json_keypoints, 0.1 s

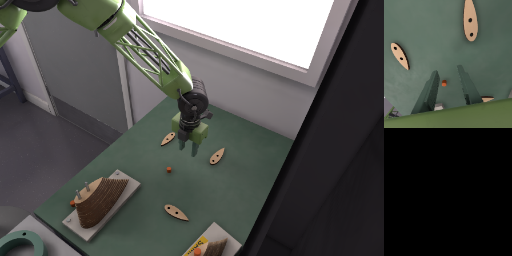R 907 23 62, -1 0 -100, 77 -64 -1, 40. Camera 816 -636 827, 11 71 -70, 99 -11 4
{"arm": {"points": [908.3, 23.1, 182.1, 884.4, 42.4, 62.3, 930.2, 3.9, 62.0]}}

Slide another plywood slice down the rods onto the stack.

{"arm": {"points": [955.7, 27.5, 166.2, 932.9, 47.1, 46.3, 978.6, 8.4, 46.2]}}
